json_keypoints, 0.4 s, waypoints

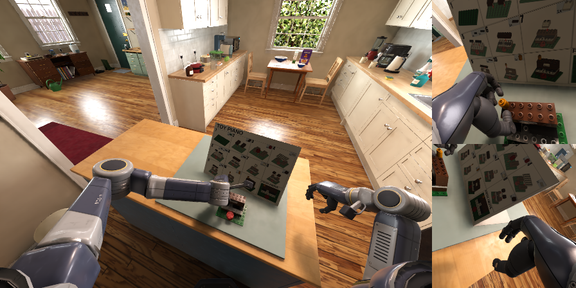R 380 -395 1014, 0 1 -100, 95 30 0, 40, tips 15 19 124, 24 74 125, 6 75 125, -10 40 66, -22 39 60. L 474 -58 946, 2 -20 -98, -99 -10 0, 18, tips 18 -23 106, 18 -69 108, 7 -43 71, -10 -41 62, -22 -40 56. Base. Camera 118 -3 1555, 75 -1 -66, -1 -100 0
{"right": {"points": [380.3, -395.5, 1134.1, 351.3, -403.7, 1014.1, 409.1, -385.8, 1014.1], "thumb": [14.9, 19.0, 124.5], "index": [23.8, 74.3, 125.4], "middle": [5.9, 74.8, 124.9], "ring": [-9.8, 40.2, 66.1], "little": [-21.5, 39.2, 59.8]}, "left": {"points": [471.0, -33.5, 1064.0, 454.7, -59.5, 946.4, 492.5, -55.7, 946.5], "thumb": [17.7, -22.8, 105.7], "index": [17.7, -69.0, 107.6], "middle": [6.5, -42.6, 70.8], "ring": [-9.9, -41.2, 62.3], "little": [-21.9, -39.6, 55.6]}, "base": [0.0, 0.0, 0.000]}

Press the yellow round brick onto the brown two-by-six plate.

{"right": {"points": [380.1, -395.5, 1134.1, 351.2, -403.7, 1014.1, 408.7, -385.8, 1014.1], "thumb": [14.8, 19.2, 124.5], "index": [23.3, 74.8, 125.4], "middle": [5.8, 74.9, 124.8], "ring": [-9.8, 40.3, 66.1], "little": [-21.3, 39.2, 59.8]}, "left": {"points": [465.2, -23.9, 1098.3, 443.2, -50.1, 980.7, 492.5, -45.2, 980.8], "thumb": [15.8, -14.8, 106.7], "index": [16.2, -77.0, 107.6], "middle": [6.5, -43.2, 73.9], "ring": [-9.9, -41.0, 65.1], "little": [-20.9, -39.5, 57.5]}}
